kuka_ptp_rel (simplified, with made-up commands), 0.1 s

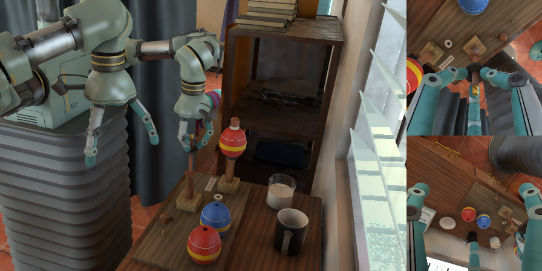R joints 122 58 -91 113 -115 137 97, 389 -303 1239, 0 0 -100, 0 100 0, 142, tips 0 -82 147, 71 41 147, -71 41 147. L joints 100 8 -86 90 -119 116 -58, 468 -38 1121, 0 0 -100, -21 -98 0, 22, tips 0 19 146, 16 -11 146, -15 -9 146. Torso joints 440. Base. Camera 738 -867 1570, -25 87 -44, 95 30 5

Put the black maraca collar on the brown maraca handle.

R: PTP_REL {A1 0.02, A2 0.03, A3 0.01, A4 0.05, A5 0.01, A6 0.01, A7 0.01}
L: PTP_REL {A1 -1.42, A2 0.07, A3 -0.66, A4 0.54, A5 -0.78, A6 -1.24, A7 0.97}
L: GRIP(6.7)
